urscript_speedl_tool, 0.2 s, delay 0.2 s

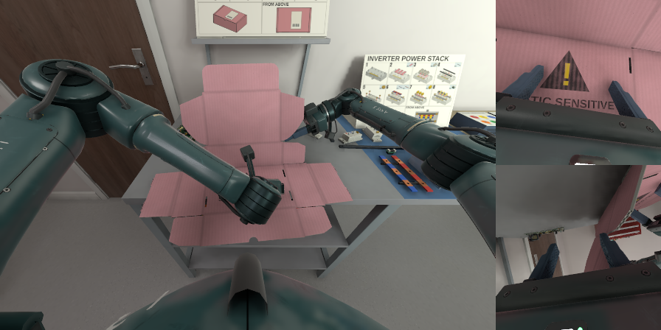R 123 287 493, -89 45 -6, 8 2 -100, 69. L 18 360 319, 1 66 75, 100 0 -2, 110. Base. Head 0 42. Camera 1182, 0 67 75, 100 0 0

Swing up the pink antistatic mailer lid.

speedl(in_tool([-0.020, 0.105, 0.009, -0.05, 0.13, -0.02]), a=5) # right
rq_move(32) # right
speedl(in_tool([0.000, 0.000, 0.000, 0.00, 0.00, 0.00]), a=5) # left
rq_move(1) # left
set_base([0.000, 0.000, 0.00])
set_head([0.00, 0.00])
